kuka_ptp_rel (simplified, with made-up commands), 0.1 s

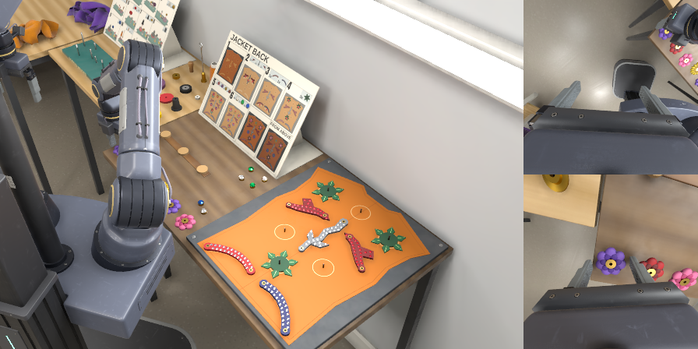R joints -30 67 8 77 -31 52 74, 470 103 14, 0 0 -100, -30 -95 0, 69. L joints -22 -4 -24 110 -23 74 5, 340 301 259, 0 0 -100, 0 -100 0, 110. Torso joints 502. Base. Camera -644 -695 1086, 71 21 -68, 29 -96 0

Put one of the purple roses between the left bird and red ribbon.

R: PTP_REL {A1 0.44, A2 -0.10, A3 0.24, A4 0.10, A5 0.16, A6 -0.20, A7 -0.35}
R: GRIP(28.8)
